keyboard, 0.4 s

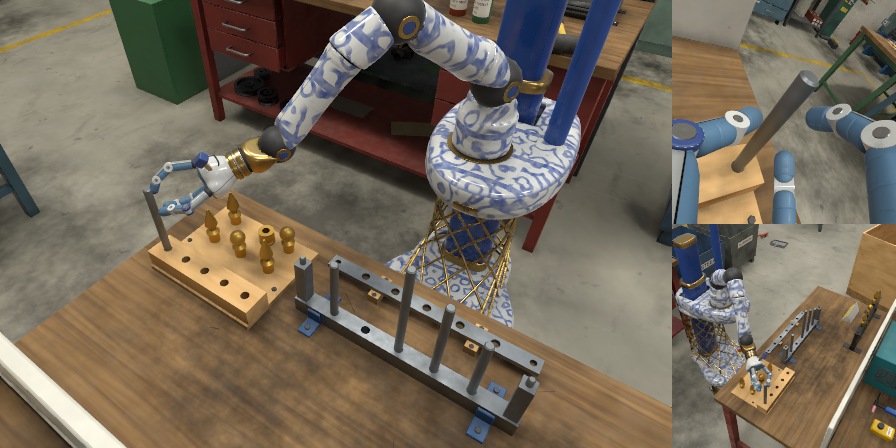R -340 616 704, -89 30 -34, -36 -1 93, 39, tips 0 -28 147, 24 14 146, -24 14 147. Base. Camera 777, 0 69 72, 100 0 0

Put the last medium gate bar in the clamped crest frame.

> a16 f4 s7
